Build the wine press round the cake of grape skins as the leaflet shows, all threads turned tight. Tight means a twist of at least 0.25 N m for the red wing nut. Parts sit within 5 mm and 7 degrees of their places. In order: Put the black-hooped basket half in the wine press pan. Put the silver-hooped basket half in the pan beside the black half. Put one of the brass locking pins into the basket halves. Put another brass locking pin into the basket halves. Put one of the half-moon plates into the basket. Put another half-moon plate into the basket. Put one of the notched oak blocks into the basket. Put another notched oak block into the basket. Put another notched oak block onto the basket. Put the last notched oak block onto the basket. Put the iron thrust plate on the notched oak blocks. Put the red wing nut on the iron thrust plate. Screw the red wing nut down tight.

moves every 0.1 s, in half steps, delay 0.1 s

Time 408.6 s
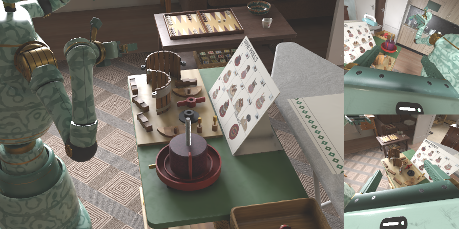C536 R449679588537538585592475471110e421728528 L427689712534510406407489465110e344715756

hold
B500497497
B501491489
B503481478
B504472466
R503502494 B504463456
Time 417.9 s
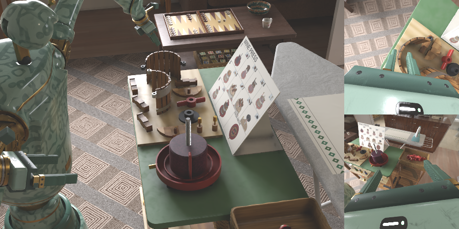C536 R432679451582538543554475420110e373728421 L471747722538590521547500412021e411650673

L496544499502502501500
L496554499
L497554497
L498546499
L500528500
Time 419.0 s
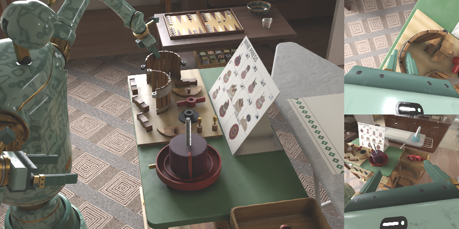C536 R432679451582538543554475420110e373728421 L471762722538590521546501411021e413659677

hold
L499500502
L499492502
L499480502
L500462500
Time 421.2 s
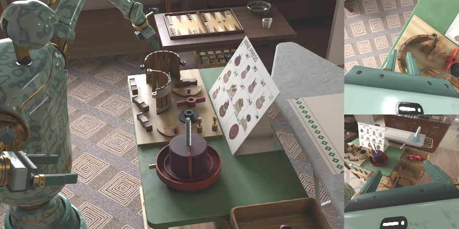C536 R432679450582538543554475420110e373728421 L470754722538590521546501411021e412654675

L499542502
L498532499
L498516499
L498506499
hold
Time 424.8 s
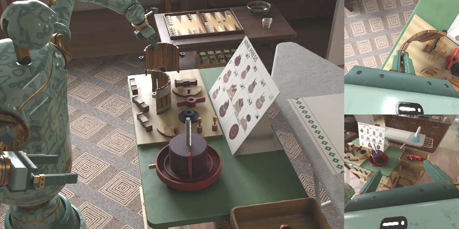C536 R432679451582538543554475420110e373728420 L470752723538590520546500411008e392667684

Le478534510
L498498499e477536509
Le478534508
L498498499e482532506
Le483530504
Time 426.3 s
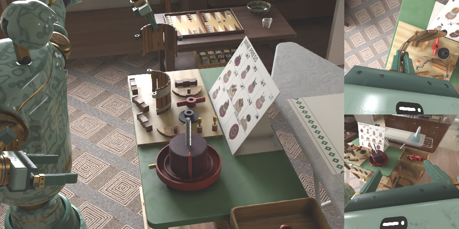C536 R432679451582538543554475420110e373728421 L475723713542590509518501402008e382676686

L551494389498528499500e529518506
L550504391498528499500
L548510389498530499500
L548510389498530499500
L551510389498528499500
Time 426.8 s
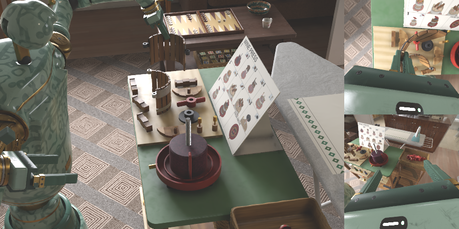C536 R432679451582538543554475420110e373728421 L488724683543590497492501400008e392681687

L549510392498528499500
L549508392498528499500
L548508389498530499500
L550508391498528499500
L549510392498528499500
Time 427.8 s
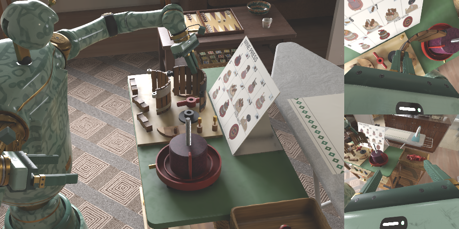C536 R432679451582538543554475420110e373728420 L514731626535590476444500417008e434702673

L546508392498530499500
L547510394498528499500
L547510394498528499500
L547508394498528499500
L545510394498528499500
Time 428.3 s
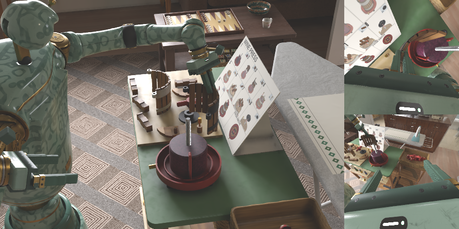C536 R432679451582538543554475420110e373728420 L527734597527590467424499435008e453704654

L542514394498526499500
L532520396498526499500
L499538413498528499500
L463556438500528500500
L445558469500520500500
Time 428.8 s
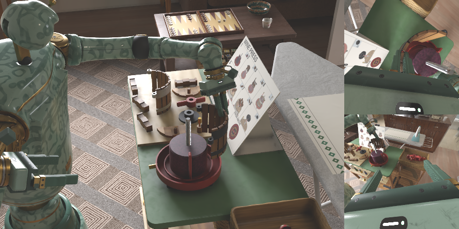C536 R432679450582538543554475420110e373728420 L530743573519590461410500457008e462706637

L447546489499512502500
L464526499497506500500
hold
hold
hold
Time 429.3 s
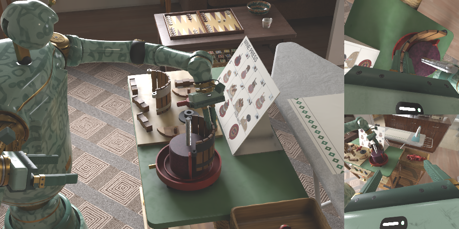C536 R432679451582538543554475420110e373728420 L522749572516590460407500462008e459711640

hold
hold
L499496502500500503500
hold
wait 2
L493506499e496514499
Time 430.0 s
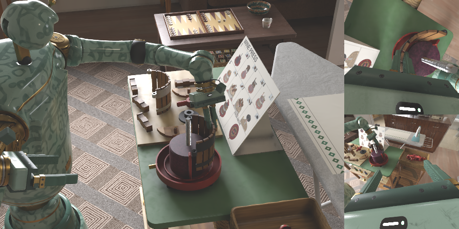C536 R432679451582538543554475420110e373728421 L523749572515590460407499462008e459711640

L488514495
L485518493498500499500
L487516494
L491514498
L494510500
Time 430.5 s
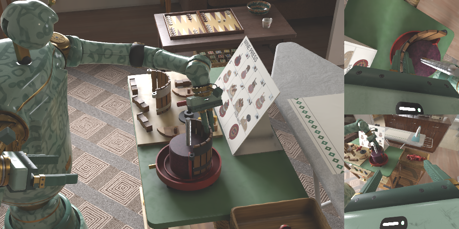C536 R432679451582538543554475420110e373728421 L520753571516590460408499462008e458715641

L497514500
L497516500
L497514500
L499508502
L499504502
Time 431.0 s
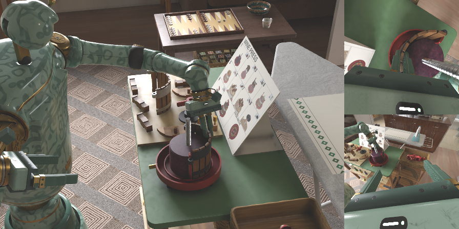C536 R432679451582538543554475420110e373728421 L519757571516590460407499462008e457717641

L497502500
hold
hold
hold
L500500500500500500510
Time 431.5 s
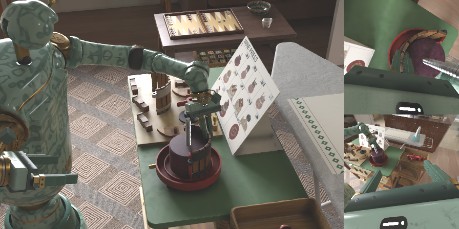C536 R432679451582538543554475420110e373728421 L519758571516590460407500462008e457717641

L500500500500500500507
hold
hold
L497492500
L497478500
L499462504500496500500
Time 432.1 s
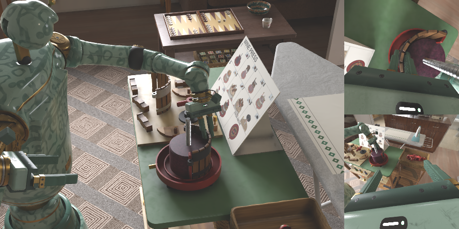C536 R432679451582538543554475420110e373728421 L519757571516590460407499462015e457716641

L497450513500488500500
L494454523500476500500
L489472535502468501500
L487488544502462501511
L486494548502460501500
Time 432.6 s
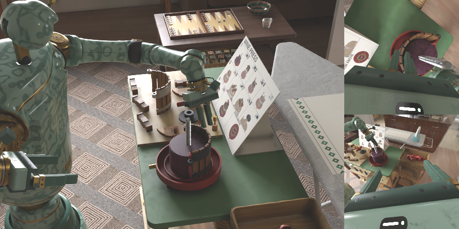C536 R432679451582538543554475420110e373728421 L518748576523590464416500445018e455713648

L486496548502460501500
L487498547502460501500
L487498547502460501500
L486500548503460503500
L486500548502462504500
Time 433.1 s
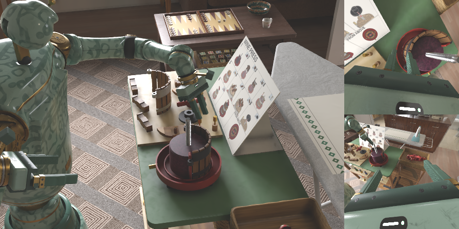C536 R432679451582538543554475420110e373728421 L514747589534591476442500419026e449713656

L484500550500460503500
L484498550502460501500
L483498548502460501500
L484500547502462501500
L486500548500460503500
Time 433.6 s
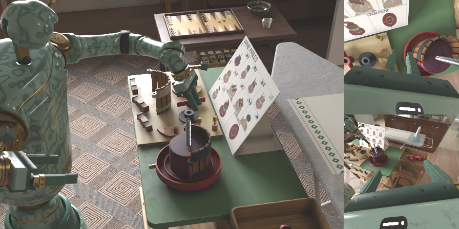C536 R432679451582538543554475420110e373728421 L511747602539592490475500403026e443712662

L484500550500460503500e486484520
L483500548500460503500e485480521
L483498548502460501500e486476520
L483498548500460503500e486476520
L483500548500460503500e486484517
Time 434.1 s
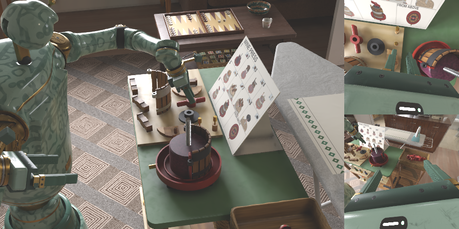C536 R432679451582538543554475420110e373728421 L507747615538592504511500401026e439707668

L481500547500462503500e486490514
L480500549500460503500e484482516
L480500549500460503500e486482514
L481498547500460503500e487488513
L481498547499460502500
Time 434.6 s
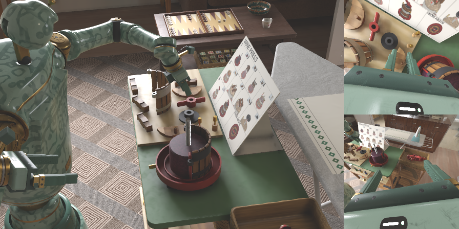C536 R432679451582538543554475420110e373728421 L502747627532593517546500411026e435703672

L481500547499460502500
L481500547500460503500e487482513
L481498547500462503500e487480513
L481498547499460502500
L480500546499460502500
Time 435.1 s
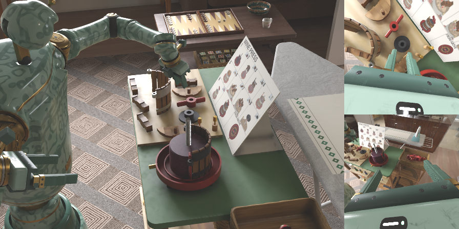C536 R432679451582538543554475420110e373728420 L497747640523594526574500433026e431700675

L480500546499460502500
L480498546499460502500
L480498546500460500500
L481500544500460500500
L481500544499462502500
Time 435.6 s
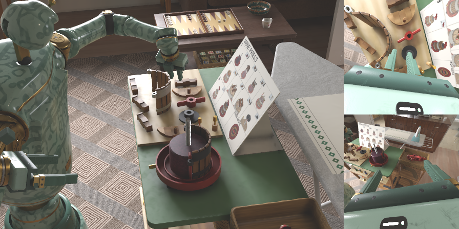C536 R432679451582538543554475420110e373728420 L492747652512594532594500465026e427699678

L480500546499462502500
L480502543499460502500
L480504543497460500500
L481504541497460500500
L483512536500466500500
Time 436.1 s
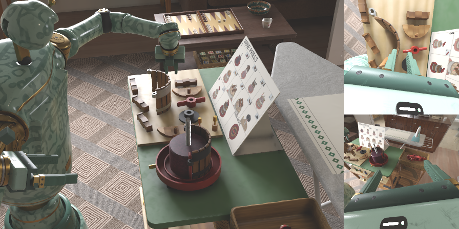C536 R432679451582538543554475420110e373728420 L487748664500595532600500501026e423698680

L489524525500478500500
L494524513500490500500
L496514505500496500500
hold
hold
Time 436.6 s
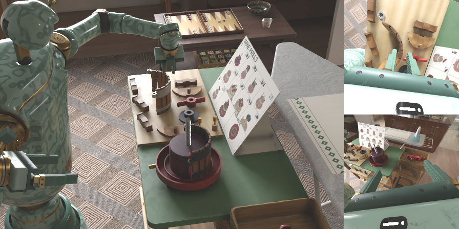C536 R432679451582538543554475420110e373728420 L485752668495595531599501515026e421699681

L500498500
L501508498500500500495
L503524497
L503538497
L503544500
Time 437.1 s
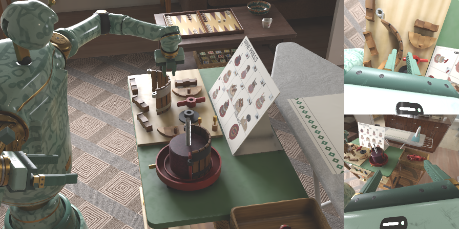C536 R432679451582538543554475420110e373728420 L485757668495595531599501515026e422701680

L500538500
L500524500
L500510500
hold
hold
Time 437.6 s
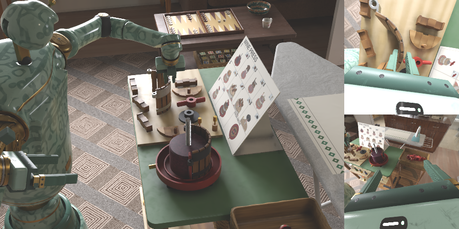C536 R432679451582538543554475420110e373728420 L485762668495595531599501515021e422703680

L500500500500500500479
hold
hold
hold
L500496500
L500486500
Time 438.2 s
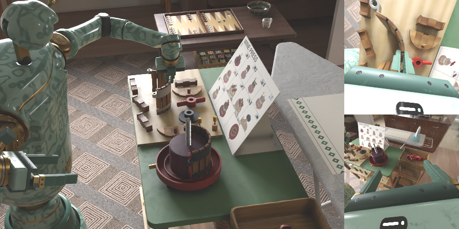C536 R432679451582538543554475420110e373728420 L485763668494595531599501515008e422703680

L500472500
L498454499
L498444499
L498458499
hold
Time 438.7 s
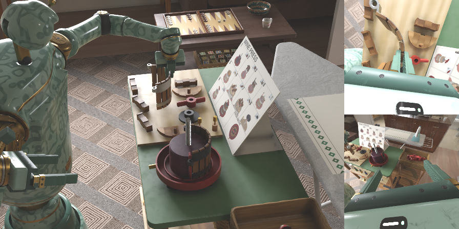C536 R432679451582538543554475420110e373728420 L486753668495595531599500515008e422699680

hold
hold
hold
L498494490500508500500
L497490482500518500500
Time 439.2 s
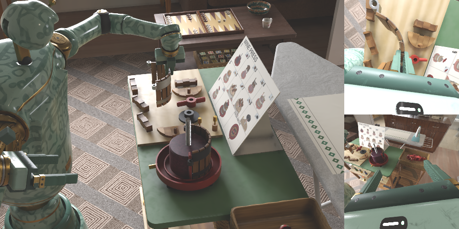C536 R432679451582538543554475420110e373728420 L486753667495595531599500515008e422699680

L494486469500528500500
L492484460499536502500
L492482454499540502500
L493480452500540500500
L495482454500538500500
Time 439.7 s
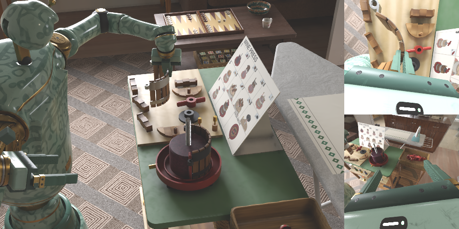C536 R432679451582538543554475420110e373728420 L484749658504595531599501485008e421698681

L493482455500540500500
L492482454499540502500
L492482454499540502500
L493482452502540501500
L493482452500538500500
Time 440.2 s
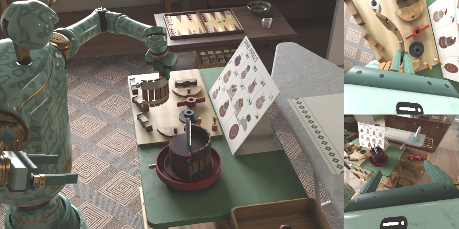C536 R432679451582538543554475420110e373728420 L483745646515595527587501451008e422697680

L491482451500540500500
L490482453500540500500
L492482454500540500500
L492482454499538502500
L490482453499538502500
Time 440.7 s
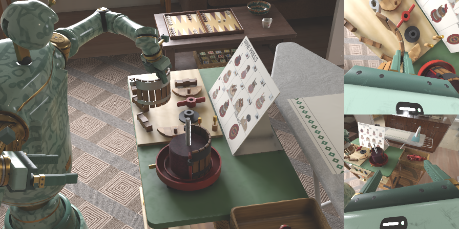C536 R432679451582538543554475420110e373728420 L481741633524595520564501423008e424697679

L491482451500540500500
L491482451500540500500
L490482453500540500500
L490482453500540500500
L490480453500540500500
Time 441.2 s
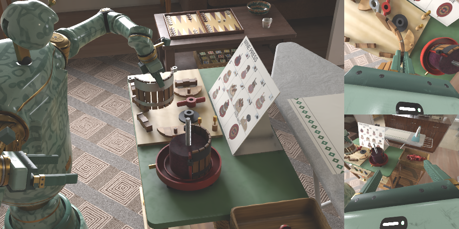C536 R432679451582538543554475420110e373728420 L479736621529595510532500405008e429697677

L490482453500538500500
L491482451500538500500
L491482451500540500500
L490482453500540500500
L489482451500540500500e523490485
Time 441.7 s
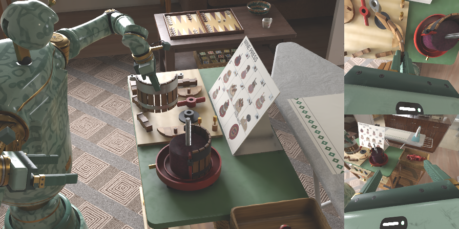C536 R432679451582538543554475420110e373728420 L476732608530595499496500400008e435696673

L487482453500538500500
L489480451500540500500
L489482454500540500500
L490482453500540500500
L487482453500538500500
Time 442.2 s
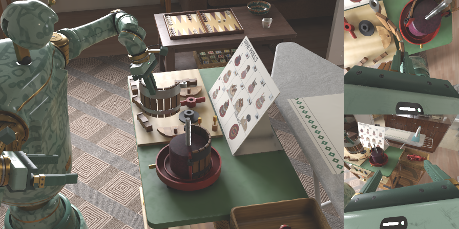C536 R432679451582538543554475420110e373728420 L474728595528595488461500408008e441695668

L487480453500540500500
L487480453500540500500
L489482451500540500500
L489482451498540499500
L487482453498538499500
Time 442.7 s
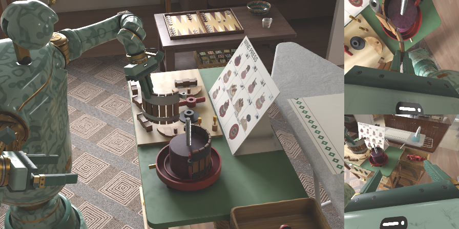C536 R432679451582538543554475420110e373728420 L471724582521595479430500429008e449693661

L486482454500538500500
L490486453500540500500
L493492452498540499500
L497502453498540499500
L499512457500540500500
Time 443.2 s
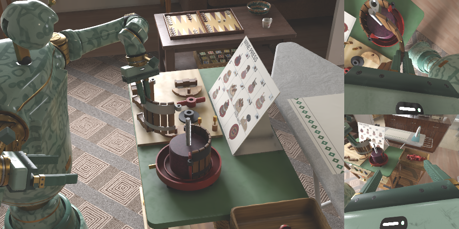C536 R432679451582538543554475420110e373728420 L468721570512595472409499458008e455692652

L507524467500538500500
L512534476498538499500
L517542486498534499500
L519548493500526500500
L524552499500514500500
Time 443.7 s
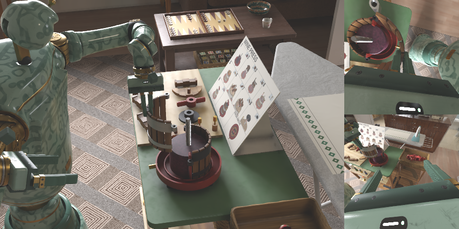C536 R432679451582538543554475420110e373728420 L471730562502595469400499491008e458697648

L527558502
L529560503
L529558503
L522546502
L516532503
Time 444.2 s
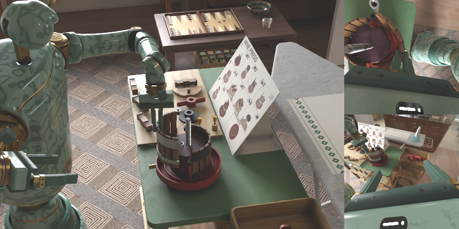C536 R432679451582538543554475420110e373728420 L478746563500595469400499495008e457704648

L509516502
L502504501
hold
hold
hold
L499496502500500497500
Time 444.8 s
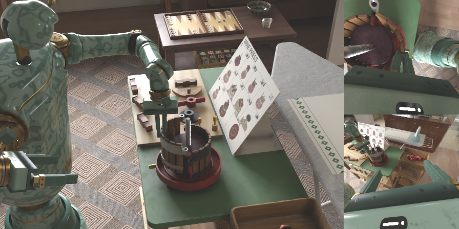C536 R432679451582538543554475420110e373728420 L480749563500595469400499495008e456706648

L502500501
L510508501
L516514500
L516514500
L512512502
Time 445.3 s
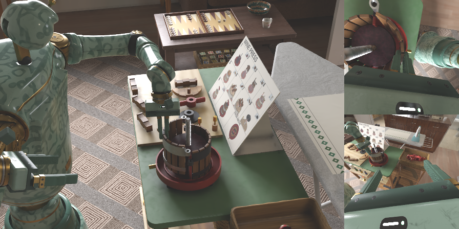C536 R432679451582538543554475420110e373728420 L483752563501595469400500495008e457707648

L504510501
L502510501
L500514500
L500516500
L500512500
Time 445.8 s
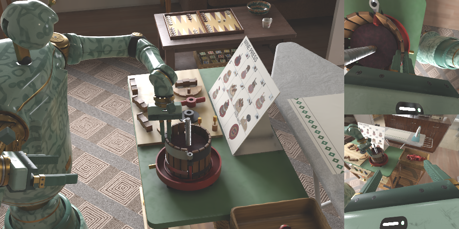C536 R432679451582538543554475420110e373728420 L483756563501595469400500495008e456709647

L500508500
L500504500
L500502500
hold
hold
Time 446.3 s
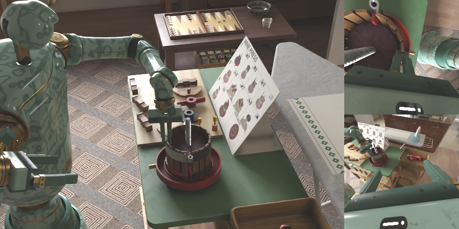C536 R432679451582538543554475420110e373728420 L484758563501595469400500495008e456709647

hold
L499500502500500500510
L499500502500500500507
hold
hold
L498492499
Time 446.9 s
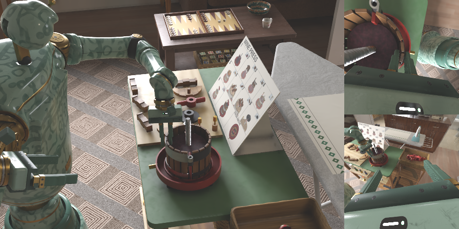C536 R432679451582538543554475420110e373728421 L484758563501595469400500495015e456710647

L498478499
L502460504500496500500
L507442516500486500500
L519444534498476499500
L532466555498468499500
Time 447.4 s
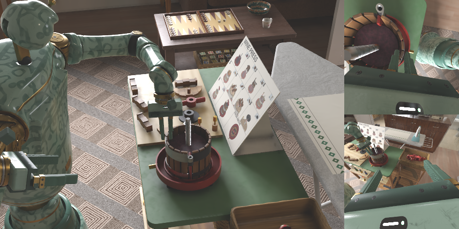C536 R432679450582538543554475420110e373728421 L485749565504595469401500488015e456704650

L539490569497462500514
L542502574497460500500
L541508576498460499500
L541510576498460499500
L540512573498460499500
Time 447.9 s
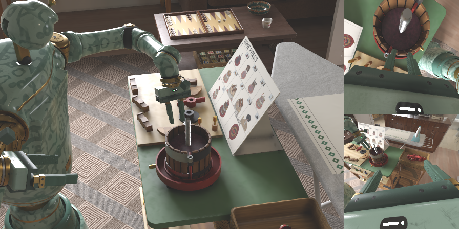C536 R432679451582538543554475420110e373728421 L495747583515594470411500455029e447704661

L542512574498460499500
L542510574500460497500
L539510575500460497500
L541512576500460497500
L540518573498460499500
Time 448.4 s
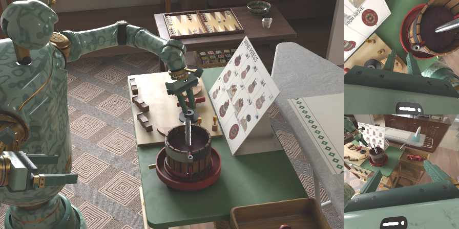C536 R432679451582538543554475420110e373728420 L506751603526594477433500426029e440705667

L536530566498460499500
L531546557500460497500
L520554538500466497500
L509554518500478497500
L502542504500488497500
